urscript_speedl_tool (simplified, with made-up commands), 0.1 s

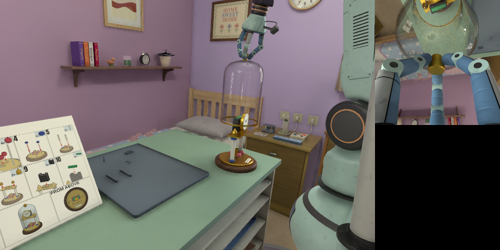R 232 -25 963, -17 96 21, -98 -13 -16, 20, tips 0 -18 146, 14 8 146, -17 9 147. Base. Camera 1298, 1 27 96, 100 -3 0

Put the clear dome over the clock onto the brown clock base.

speedl(in_tool([0.019, -0.013, 0.042, 0.00, 0.00, 0.00]), a=5)
rq_move(245)
set_thumb([0.000, 0.000, 0.000])
set_index([0.000, 0.000, 0.000])
set_middle([0.000, 0.000, 0.000])
set_base([0.000, 0.000, 0.00])
